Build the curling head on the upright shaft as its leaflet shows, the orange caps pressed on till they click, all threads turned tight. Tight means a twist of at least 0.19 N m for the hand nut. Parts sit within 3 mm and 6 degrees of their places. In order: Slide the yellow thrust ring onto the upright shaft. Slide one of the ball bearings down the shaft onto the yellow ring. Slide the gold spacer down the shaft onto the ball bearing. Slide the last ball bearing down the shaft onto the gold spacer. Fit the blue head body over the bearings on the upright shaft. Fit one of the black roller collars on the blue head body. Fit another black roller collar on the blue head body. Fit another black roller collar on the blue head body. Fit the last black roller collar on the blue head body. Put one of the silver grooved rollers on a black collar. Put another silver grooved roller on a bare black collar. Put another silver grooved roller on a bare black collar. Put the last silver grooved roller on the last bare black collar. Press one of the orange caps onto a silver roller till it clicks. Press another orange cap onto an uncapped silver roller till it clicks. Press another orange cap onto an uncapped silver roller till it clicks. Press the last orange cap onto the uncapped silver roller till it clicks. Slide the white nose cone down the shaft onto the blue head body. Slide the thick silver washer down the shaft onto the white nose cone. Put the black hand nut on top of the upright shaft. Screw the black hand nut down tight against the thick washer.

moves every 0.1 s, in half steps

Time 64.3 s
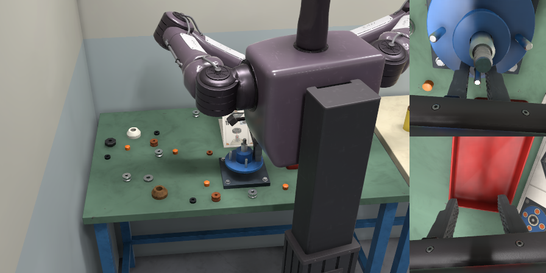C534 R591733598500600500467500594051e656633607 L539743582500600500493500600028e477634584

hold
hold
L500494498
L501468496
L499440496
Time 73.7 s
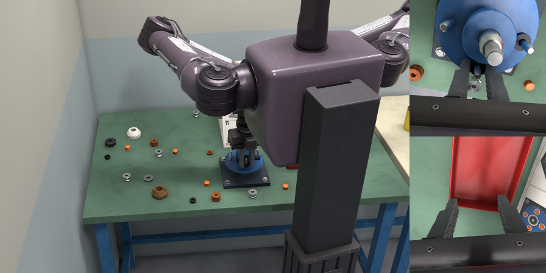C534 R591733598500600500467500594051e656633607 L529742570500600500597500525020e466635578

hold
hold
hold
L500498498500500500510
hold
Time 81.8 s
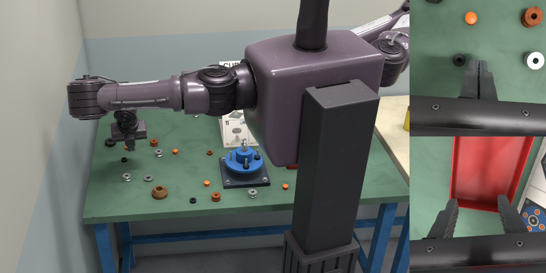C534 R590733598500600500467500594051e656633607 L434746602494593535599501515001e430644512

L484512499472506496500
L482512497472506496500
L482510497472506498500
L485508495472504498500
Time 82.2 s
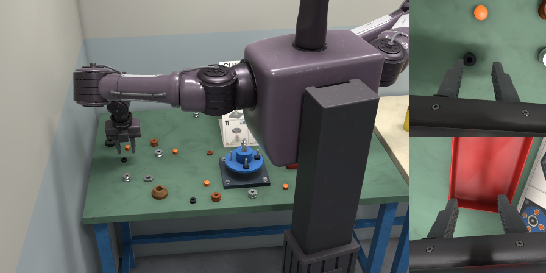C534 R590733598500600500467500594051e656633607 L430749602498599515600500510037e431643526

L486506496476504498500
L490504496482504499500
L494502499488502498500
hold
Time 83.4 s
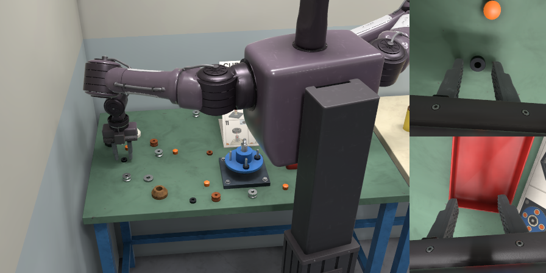C534 R590733598500600500467500594051e656633607 L427756602500600500600500508037e434646539

L502510498
L502504498
hold
L502498498502500500494
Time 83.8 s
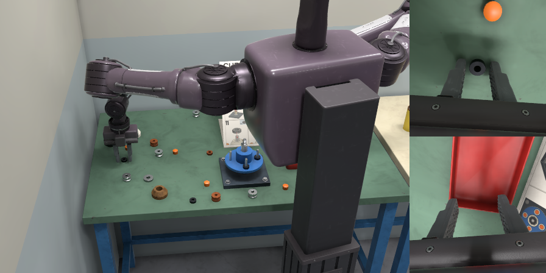C534 R590733598500600500467500594051e656633607 L427757602500600500600500508031e434647540

hold
L502496498500500500494
hold
L502498498500500500494
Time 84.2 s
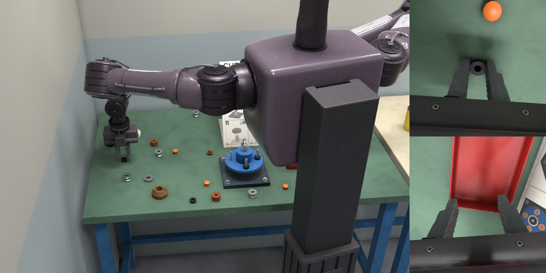C534 R590733598500600500467500594051e656633607 L427757602500600500600500508020e434647539

hold
L500498498500500500494
hold
L502498498
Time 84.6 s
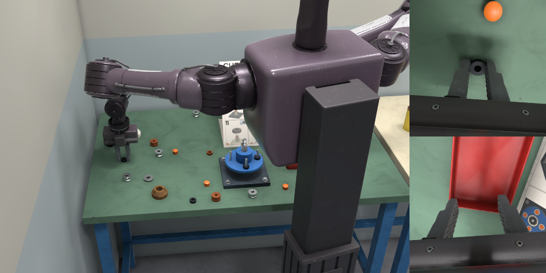C534 R590733598500600500467500594051e656633607 L427757602500600500600500508020e434647539

L504490499
L509472497
L519462495500504500500
L538466488500512500500
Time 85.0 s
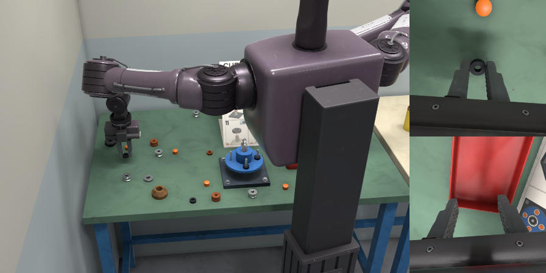C534 R590733598500600500467500594051e656633607 L430752601500600500600500505020e433645537

L557472485500520500500e495480491
L570474483500528500500
L576474482500534500500
L578474480500536500500
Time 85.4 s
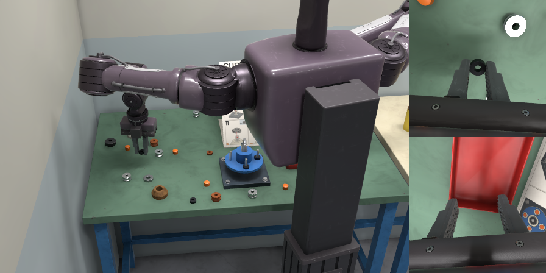C534 R590733598500600500467500594051e656633607 L446746597500600501598501482020e432641534

L576474480498536500500
L576474480498534500500
L578474480500534500500
L576474480500536500500
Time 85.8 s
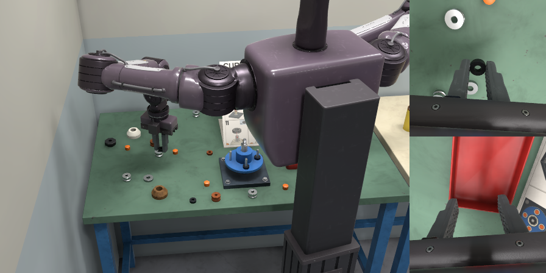C534 R590733598500600500467500594051e656633607 L463741593499600500590501456020e432639534

L576474482500536498500
L578474482500536498500
L576476480498534500500e511482534
L576476480498534500500
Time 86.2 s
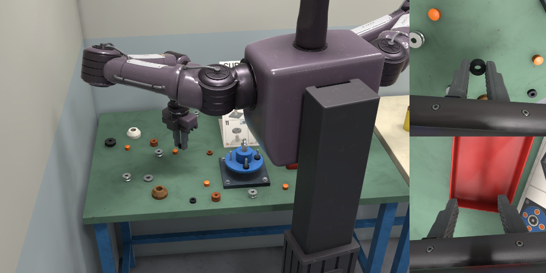C534 R590733598500600500467500594051e656632607 L479735589500600500574500433020e434637538

L578474482500536500500
L578474480500536500500
L576474480500534500500
L576474480500534500500
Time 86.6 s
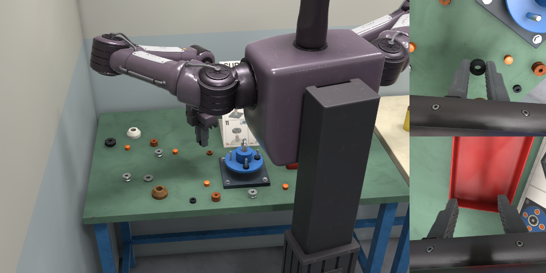C534 R590733598500600500467500594051e656632607 L497730585500600500553501415020e438634548

L576474480500536500500
L574476480498536500500e539480557
L570476483498532498500e544474552
L559480485500524498500e544470543
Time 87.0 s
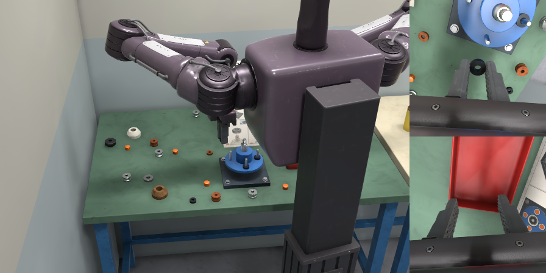C534 R591733598500600500467500594051e656633607 L513724582500600500530500405020e447629560

L545490487500516500500e539472537
L526506492500508500500e523490524
L509514495
L501510496
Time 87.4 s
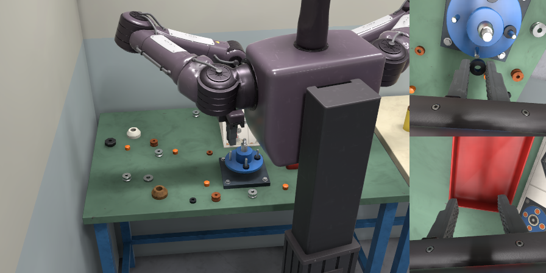C534 R591733598500600500467500594051e656633607 L518726580500600500524500403020e453626566

hold
hold
hold
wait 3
L498500498
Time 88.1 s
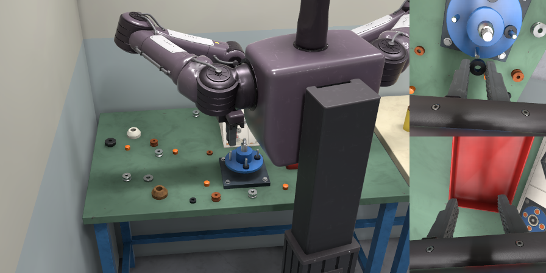C534 R591733598500600500467500594051e656633607 L518726580500600500525500403020e452627566

hold
L498498498
hold
L500500498
L498518498
L498536498
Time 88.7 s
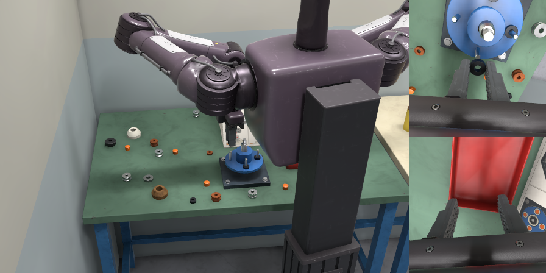C534 R591733598500600500467500594051e656633607 L517727580500600500525500403020e452628566

L498538498
L498530498
L498530498
L500534498
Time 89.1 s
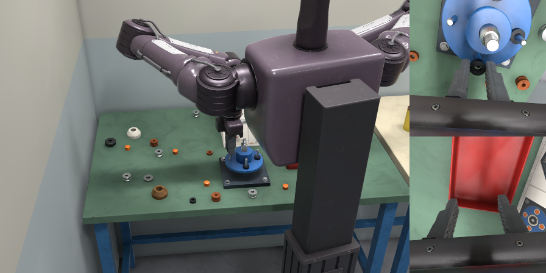C534 R591733598500600500467500594051e656633607 L517734581500600500525500403020e453633568

L500536498
L500536498
L498524498
hold
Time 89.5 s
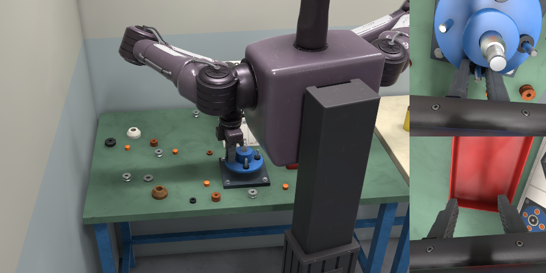C534 R591733598500600500467500594051e656633607 L517743581500600500525500403020e454638569

hold
L501498496
hold
L500500498500500500510
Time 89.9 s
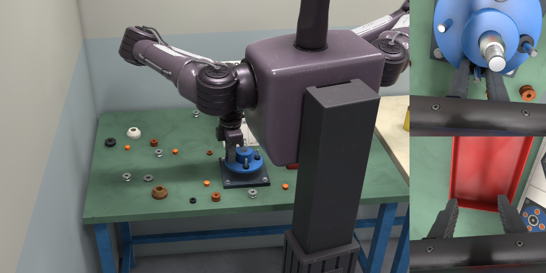C534 R591733598500600500467500594051e656633607 L517743580500600500525500403020e454638569

hold
hold
hold
hold
hold
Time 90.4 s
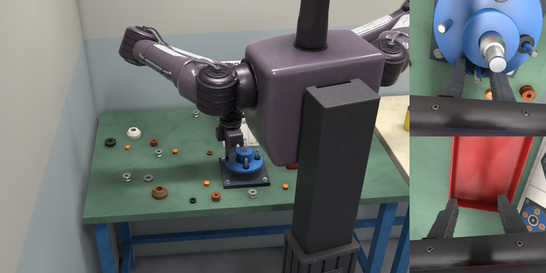C534 R591733598500600500467500594051e656633607 L517743580500600500525500403030e454638569

L498492498
L494476497
L483474493500496500507
L461490488500488500500
